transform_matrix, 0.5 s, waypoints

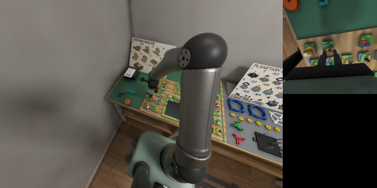R 412 253 69, 0 0 -100, 100 -7 0, 22. Base. Camera -2 176 724, 51 20 -84, 37 -93 0
matrix: 0.071 0.997 0.003 0.412 0.997 -0.071 -0.003 0.253 -0.003 0.004 -1.000 0.069; gripper: 0.022
base: 0.000 0.000 0.000

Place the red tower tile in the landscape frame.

matrix: 0.071 0.997 0.003 0.412 0.997 -0.071 -0.004 0.252 -0.003 0.003 -1.000 0.047
